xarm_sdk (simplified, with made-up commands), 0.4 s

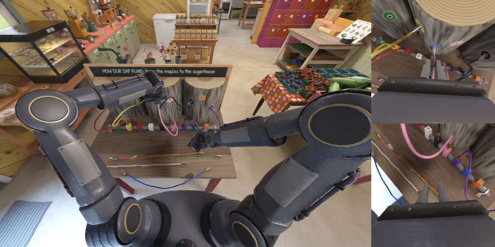R 404 -24 202, 44 42 -80, 78 -61 11, 23. L 609 164 305, 49 14 -86, 28 -96 0, 13. Base. Head 0 50. Camera 49 0 773, 64 0 -77, 0 -100 0
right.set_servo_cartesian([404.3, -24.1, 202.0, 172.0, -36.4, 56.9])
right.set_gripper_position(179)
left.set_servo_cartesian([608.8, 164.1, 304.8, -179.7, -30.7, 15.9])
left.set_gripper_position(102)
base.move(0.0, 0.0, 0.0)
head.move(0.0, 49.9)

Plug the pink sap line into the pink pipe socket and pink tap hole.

right.set_servo_cartesian([398.1, -27.5, 201.4, 171.8, -35.2, 57.5])
left.set_servo_cartesian([630.5, 76.9, 287.1, -180.0, -30.3, 26.6])
left.set_gripper_position(0)
base.move(0.0, 0.2, 0.0)
